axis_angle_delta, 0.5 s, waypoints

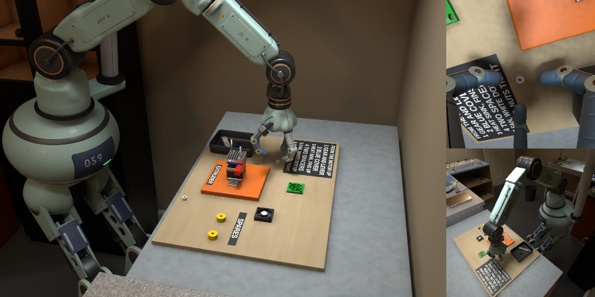R 493 280 39, 0 -1 -100, -92 39 0, 53, tips 0 -35 136, 30 17 136, -30 17 135. Base. Camera 1110 -698 717, -56 67 -49, 78 63 -3

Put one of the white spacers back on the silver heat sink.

position: 0.1 0.0 -0.6; rotation: 0.07 -0.54 0.84 0.6; gripper: 3.2; thumb: 0.0 1.1 -0.3; index: -1.0 -0.5 -0.3; middle: 1.0 -0.6 -0.3
base: 0.0 0.0 0.0
